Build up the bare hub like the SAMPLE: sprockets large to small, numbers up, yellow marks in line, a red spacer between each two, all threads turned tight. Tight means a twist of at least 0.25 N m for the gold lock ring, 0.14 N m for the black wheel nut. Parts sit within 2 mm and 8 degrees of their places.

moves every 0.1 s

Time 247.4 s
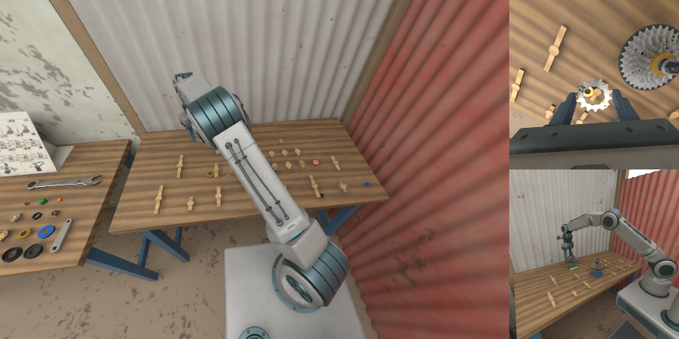C552 R443637400498600498576503565058e481556326 E493552

R522479488499519500500
R524480488499519500500
R526482488500519501500
R526484487500519501500
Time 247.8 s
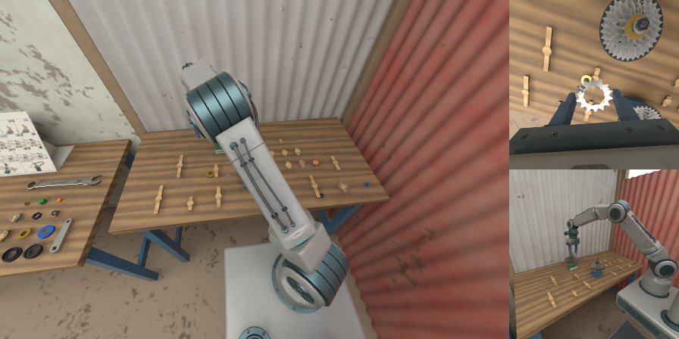C552 R453629395496600498591504542058e486546318 E493552

R527486486500519500500
R528488486500518500500
R528490486500519501500
R529492486499519501500
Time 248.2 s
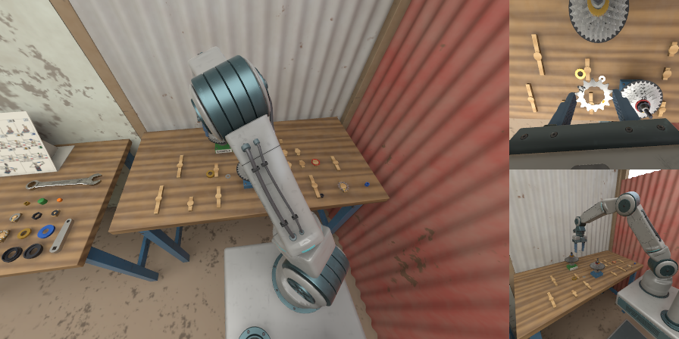C552 R464624389495600500599505516058e492538310 E493552

R529494486499519500500
R529496485500519500500
R529498485500519500500
R530500485500519501500
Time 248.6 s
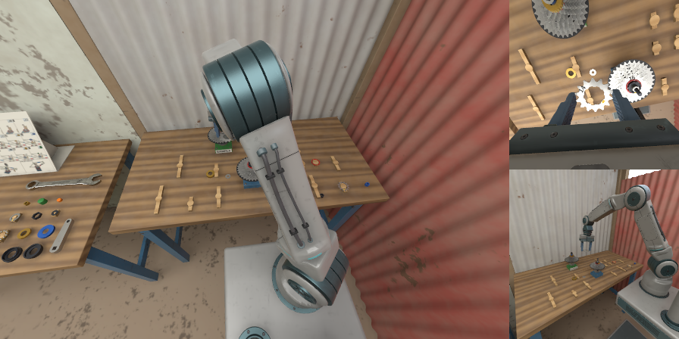C552 R476622383494600501599506488058e498531304 E493552

R530503486500518501500e511489485
R529506486500518501500
R528509487500519500500
R527512488501519500500
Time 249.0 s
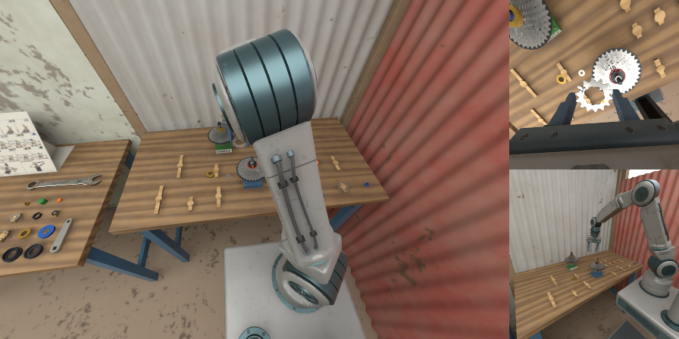C552 R488625377493600503592507462058e503527298 E493552

R525515488501519500500
R522519489500519500500
R517524492500519501500
R512529496501518501500
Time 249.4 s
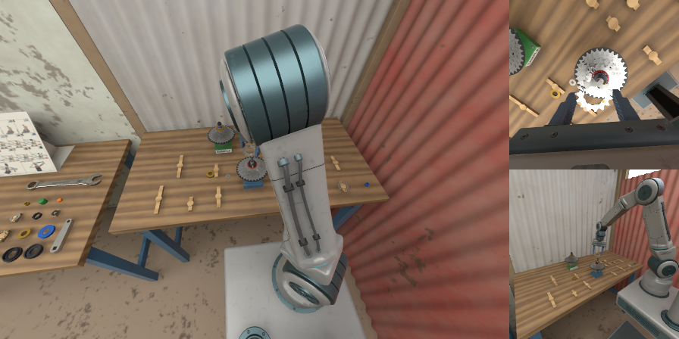C552 R497633373493600505578508438058e505526297 E493552

R506532498501511500500
R502532499500505500500
R500527500
R500519500500500500500
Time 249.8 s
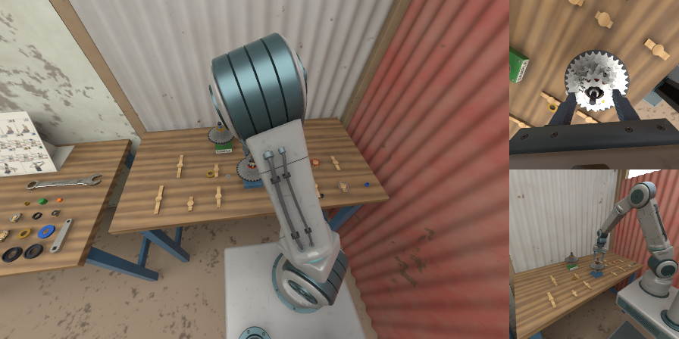C552 R499645372494600506571509430058e501530302 E493552

R500510500
hold
hold
hold
hold
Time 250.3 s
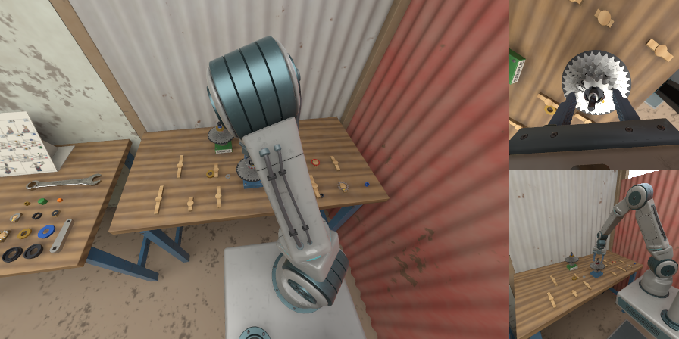C552 R498648372494600506571509431058e500531303 E493552

hold
R500501499500500501500
R500502498500500502500
R500503498
R499502499
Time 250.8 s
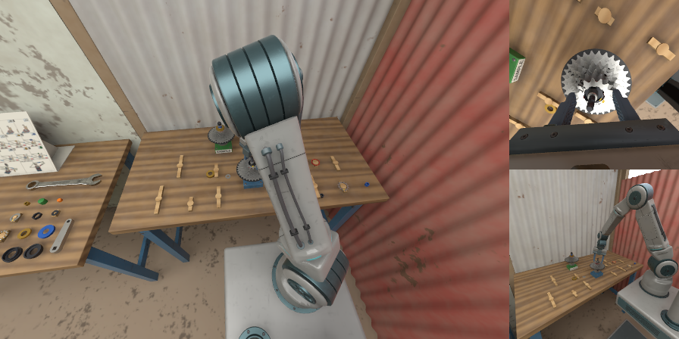C552 R498649372492599507571510431058e500531304 E493552

R498501501
R497500502
R498501503
R499501503
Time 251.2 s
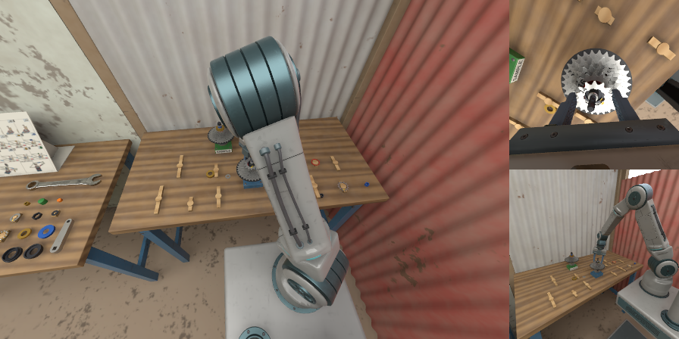C552 R498649372493600506571509430057e499531304 E493552

R500501504
R501501505500500499500
R500502504499500498500
R499502503498500497500
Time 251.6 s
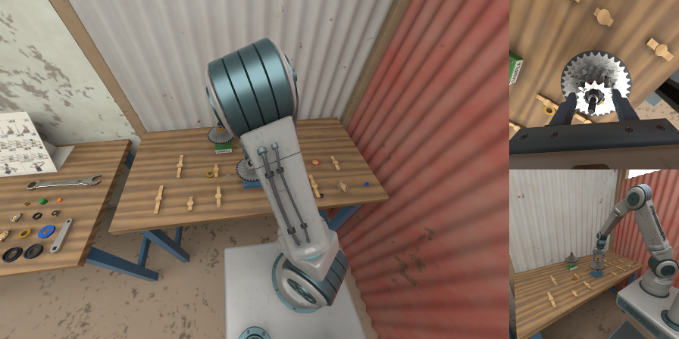C552 R498649373495600504571507430057e498532305 E493552

R498503502497500496500
R498504501496500496500
R498506500
R499508500
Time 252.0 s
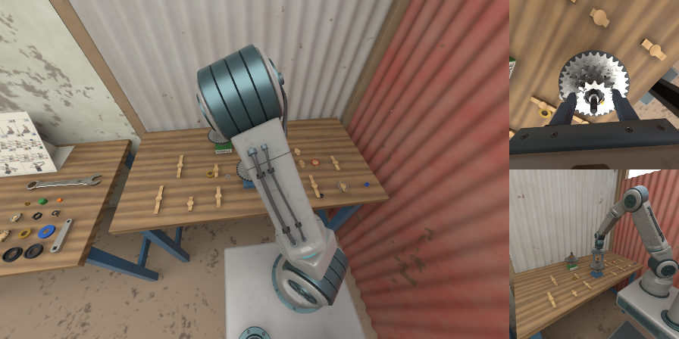C552 R498649373499600500571500430057e495534306 E493552

R499501501
R499500502
hold
hold
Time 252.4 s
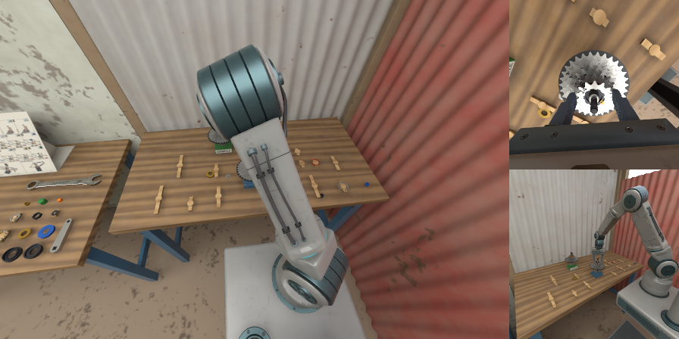C552 R498649373500600499571500430057e495534306 E493552

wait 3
R499499502
R499498502
R499497502500499501500
R500498502500496505500
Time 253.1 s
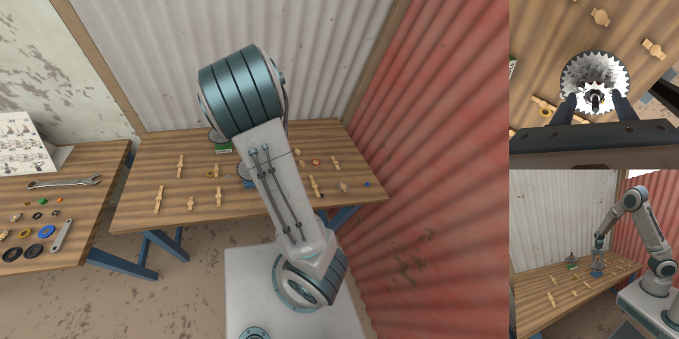C552 R498648373499600499572500431057e496534306 E493552

R501500502499493509500
R501500501497492511500
R501500501497493511500
R500500500498495508500
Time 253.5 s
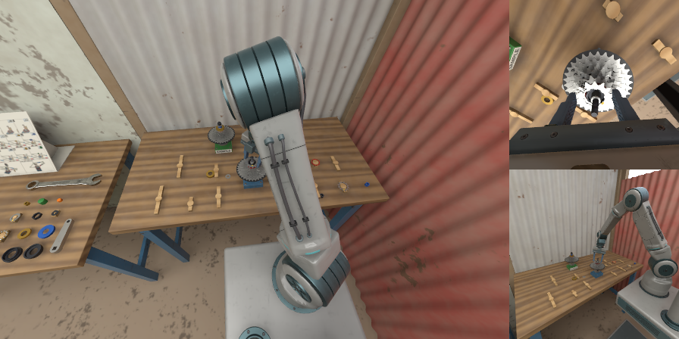C552 R498648373484599495578510439057e503533310 E493552

hold
hold
hold
hold
R501500499
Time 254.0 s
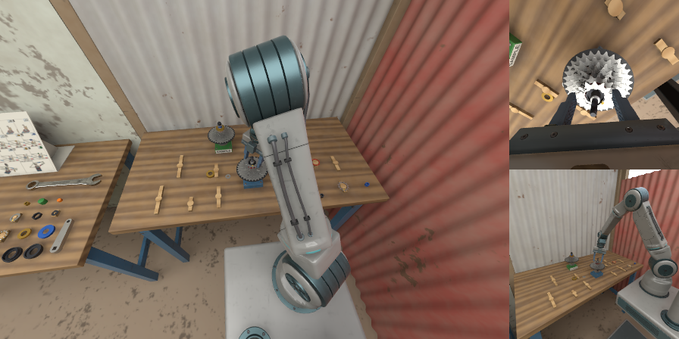C552 R498648373483598495579511439057e504533311 E493552

R501500498499501500500
R501501497500501500500
R501502498501500501500
R500502498
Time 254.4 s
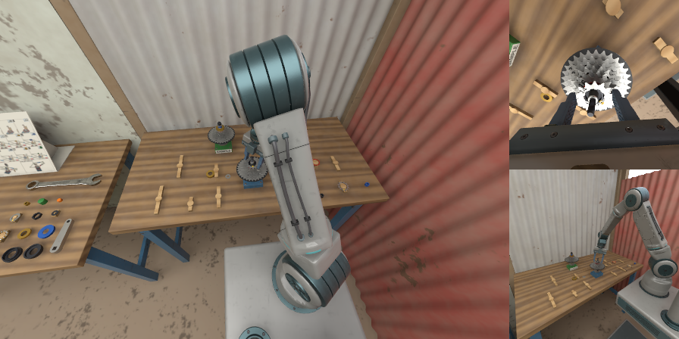C552 R499649372482598495578511439057e504532311 E493552

hold
R498501501
R497502502
R498502503
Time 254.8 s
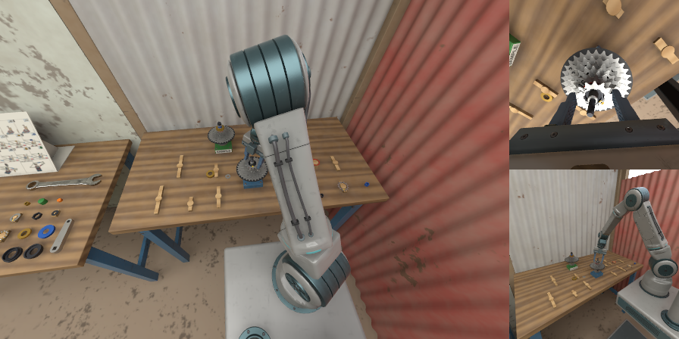C552 R498649373482598495578511439057e504532311 E493552

R498502503
R499501503499500500500
R500500503499500499500
R500501503499500498500
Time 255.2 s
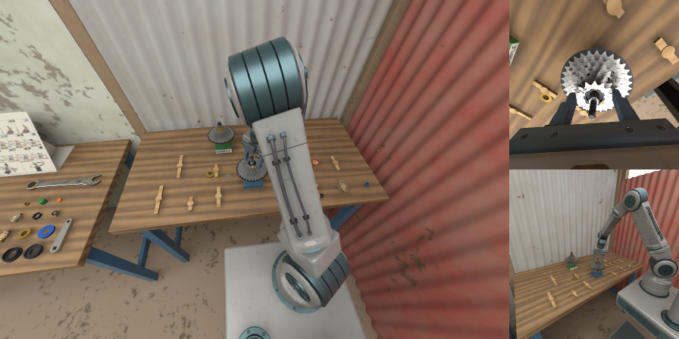C552 R498649373483598493579510439057e503533312 E493552

R500501503498500497500
R500502502497500496500
R500502502497501495500
R500504501498501497500
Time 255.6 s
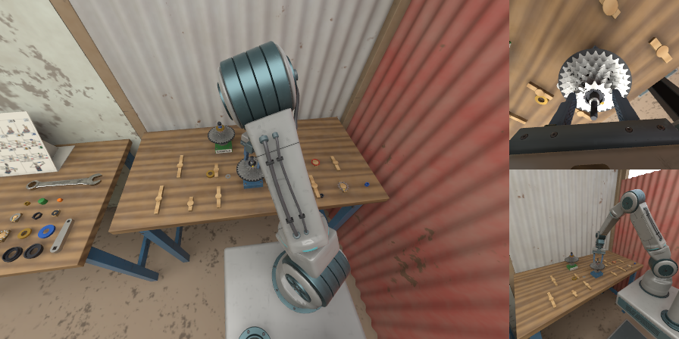C552 R498650373488599489579502439057e500535313 E493552

R500505500
hold
hold
R500501500500500500514
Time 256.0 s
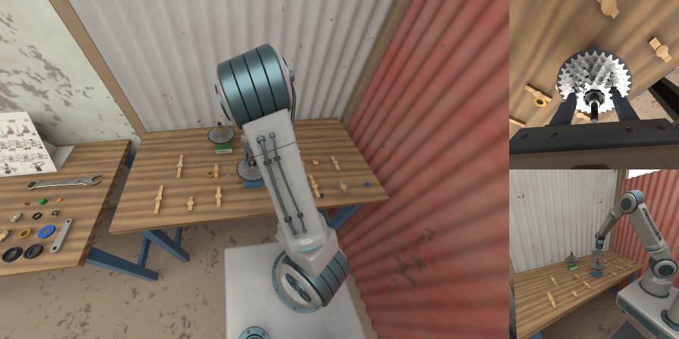C552 R498651373489599488579501438057e500536314 E493552

hold
hold
hold
R500498500
R500488500
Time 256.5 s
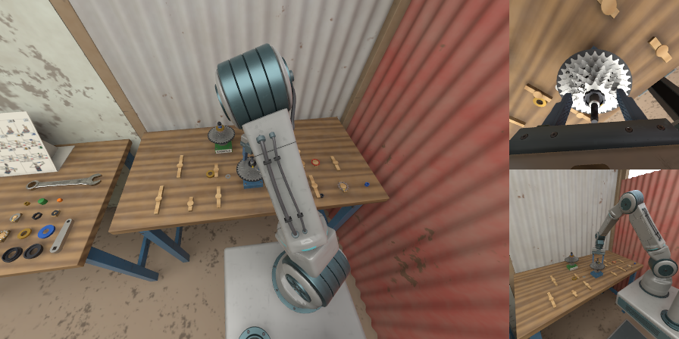C552 R498651373489599488579501438071e500536314 E493552

R503476501500499500500
R515473504501495499500
R528479509501492499483
R541491513502489498500
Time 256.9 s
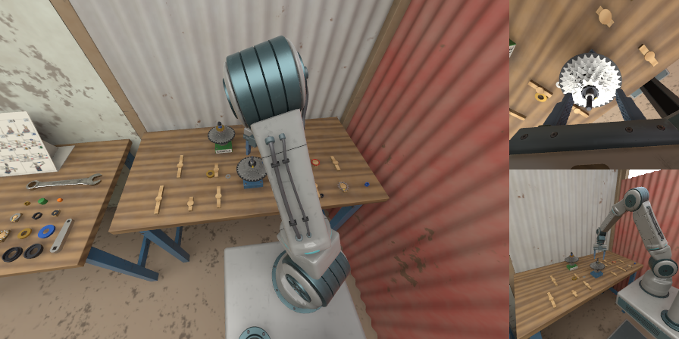C552 R504642375490599488582501443055e504532311 E493552

R549502516502488498500
R552510516502487498500e511508520
R551513516502487499500e511510523
R550514516502487499500
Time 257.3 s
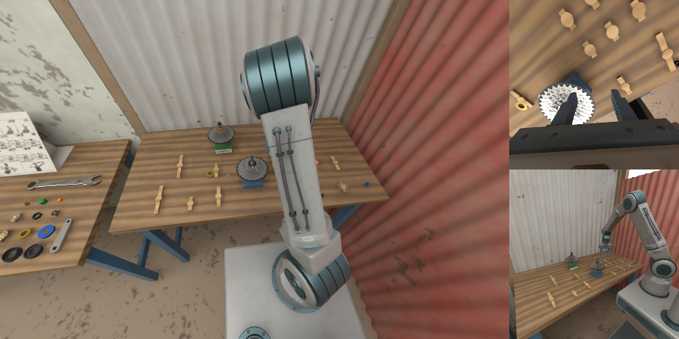C552 R524644381494599490591501459054e509535318 E493552

R550515516503487498500
R550517516503487498500
R548518516503487499500
R548519516503487499500
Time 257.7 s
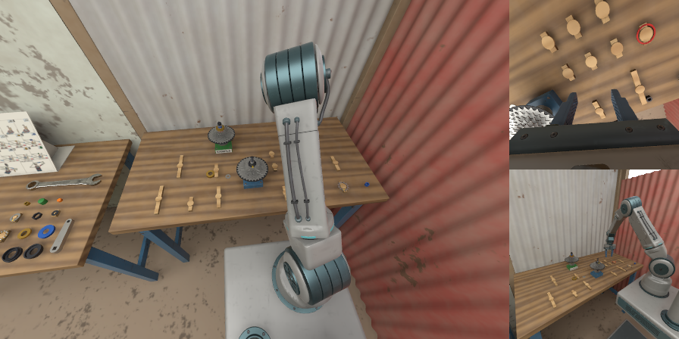C552 R545651387498600493597501477054e518540328 E493552

R548520516503487499500
R548521515503487499500
R546523515503488499500
R542525514503488500500
